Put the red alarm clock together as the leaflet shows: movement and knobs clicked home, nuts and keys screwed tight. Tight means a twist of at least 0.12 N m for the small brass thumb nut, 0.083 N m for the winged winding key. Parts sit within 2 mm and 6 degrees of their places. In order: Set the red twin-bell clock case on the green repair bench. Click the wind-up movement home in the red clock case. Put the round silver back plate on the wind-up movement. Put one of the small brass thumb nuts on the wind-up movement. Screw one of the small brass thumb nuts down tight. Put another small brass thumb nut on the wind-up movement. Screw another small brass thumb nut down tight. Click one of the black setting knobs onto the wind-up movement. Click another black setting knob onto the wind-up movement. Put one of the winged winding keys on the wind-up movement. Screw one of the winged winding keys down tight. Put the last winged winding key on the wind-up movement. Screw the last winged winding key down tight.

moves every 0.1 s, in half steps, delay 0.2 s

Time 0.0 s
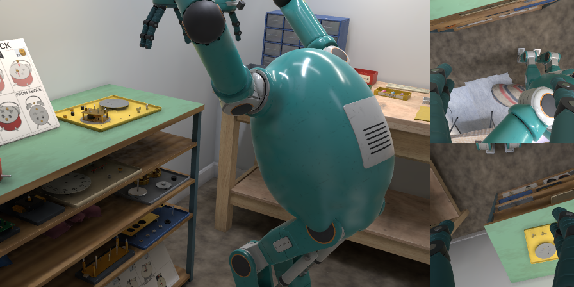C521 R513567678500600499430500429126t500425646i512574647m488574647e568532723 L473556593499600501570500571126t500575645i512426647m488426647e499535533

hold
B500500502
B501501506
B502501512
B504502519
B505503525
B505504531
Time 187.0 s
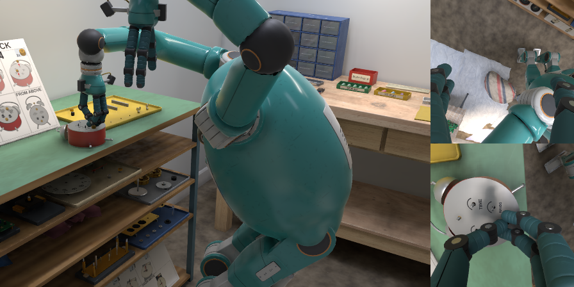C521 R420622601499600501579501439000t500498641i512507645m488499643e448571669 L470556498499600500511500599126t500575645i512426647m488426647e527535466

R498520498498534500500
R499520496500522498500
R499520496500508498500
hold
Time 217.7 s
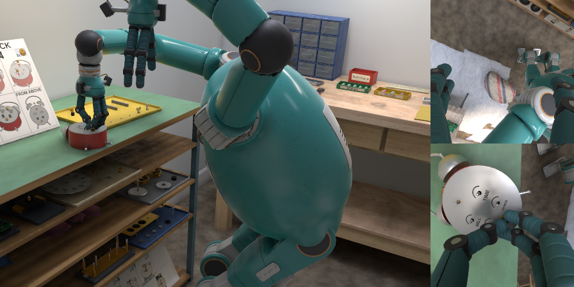C521 R420621594500600500588500453000t500498641i512510646m488499643e446572663 L469556498499600500511500599126t500575645i512426647m488426647e527535466

hold
Rt500520487i500477488m500486492
R500500498500498500500t500515492i500482492m500491495
Rt500510495i500486494m500495497
R500500500t500508496i500488495m500496498
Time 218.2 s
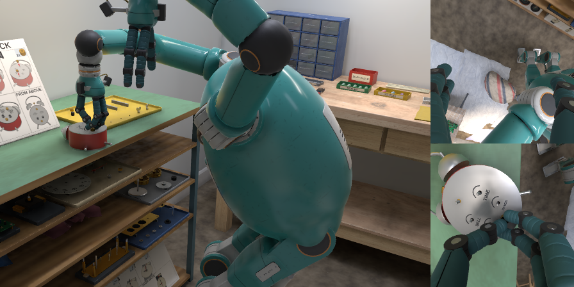C521 R420621594500600500589500454000t500497642i512509646m488500643e446572663 L470556498499600500511500599126t500575645i512426647m488426647e527535466

Rt500510495i500487494m500494497
Rt500505497i500492496m500498499
Rt500495501i500500499m500507501
R500500500t500488503i500505501m500513503
Rt500487503i500507501m500512503
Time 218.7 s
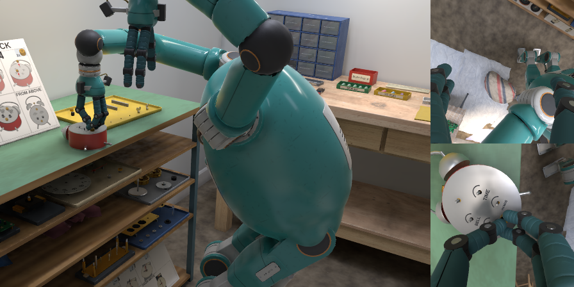C521 R420621594500600500589500454000t500496642i512509645m488504644e446572663 L470556498499600500511500599126t500575645i512426647m488426647e527535466

Rt500489503
hold
Ri500501500
hold
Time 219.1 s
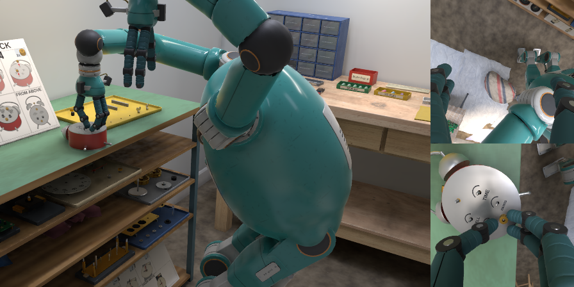C521 R421621594500600500589500454012t500485645i512515647m488514647e446572663 L470556498499600500511500599126t500575645i512426647m488426647e527535466

hold
R498498500t500497501
R498496500
R500494500
R500492500
R500492502
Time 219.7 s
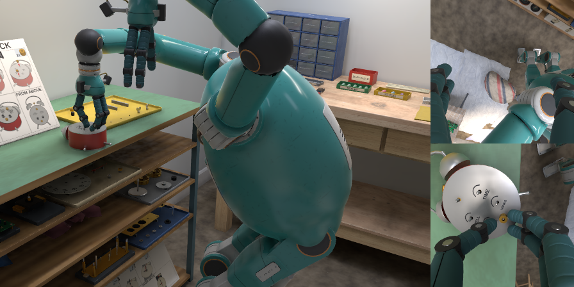C521 R420620594500600500589500454015t500483646i512515647m488514647e446572663 L469556498499600500511500599126t500575645i512426647m488426647e527535466

R500494500t500501500
R500498500
hold
hold
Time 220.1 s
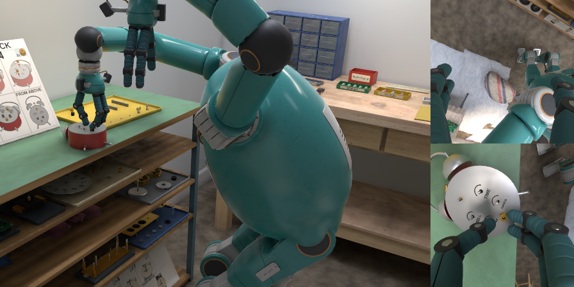C521 R420619594500600500589500454014t500484646i512515647m488514647e446571663 L469556498499600500511500599126t500575645i512426647m488426647e527535466

R502504502
R501506504
R500508502
R500512500
R500512500
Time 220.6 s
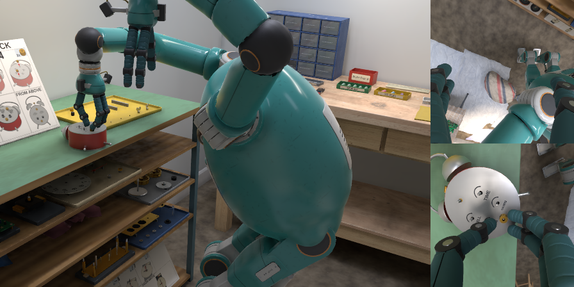C521 R420620594500600500589500454014t500484646i512515647m488514647e446572664 L469556498499600500511500599126t500575645i512426647m488426647e527535466

R500508500
R496504501
R491502505
R489502507
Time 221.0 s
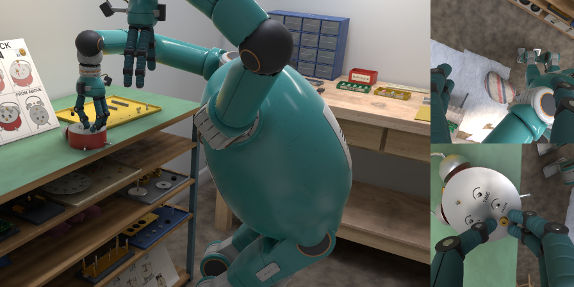C521 R420622595500600500589500454013t500485645i512515647m488514647e446573664 L470556498499600500511500599126t500575645i512426647m488426647e527535466

R487502510
R486500514t500498500
R484502516
R482502518t500499500m500498499
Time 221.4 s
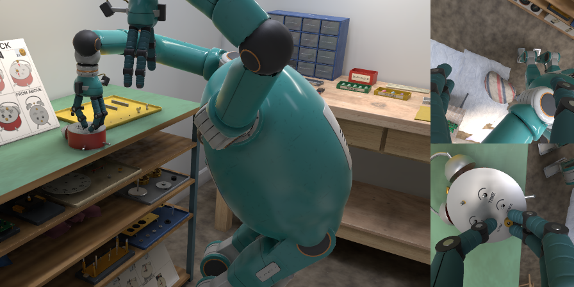C521 R418622597500600500589500454015t500484645i512515647m488516647e446573665 L470556498499600500511500599126t500575645i512426647m488426647e527535466

R482502518
R484502518
R486500516t500501500m500497499
R488500513
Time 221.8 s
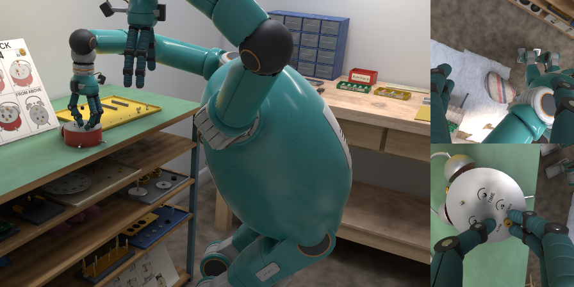C521 R414622601500600500589500454015t500483645i512515647m488516647e447573667 L470556498499600500511500599126t500575645i512426647m488426647e527535466

R491500507
R498500502
R504498499
R506494497m500496499
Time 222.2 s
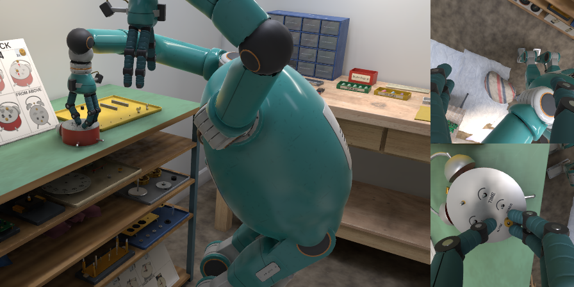C521 R413622602500600500589500454014t500484645i512515647m488516647e447574667 L469556498499600500511500599126t500575645i512426647m488426647e527535466

R504490499
R502486498m500499500e500488500
R500486500m500501500e504484501
R500490500m500502501e502490500
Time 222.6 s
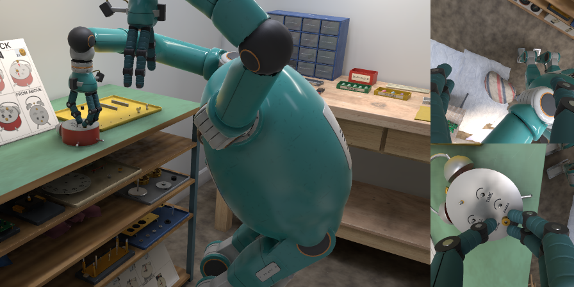C521 R413620602500600500589500454013t500484645i512515647m488513646e447572667 L469556498499600500511500599126t500575645i512426647m488426647e527535466

hold
hold
hold
R501500490500464500500
R502500482500428500500
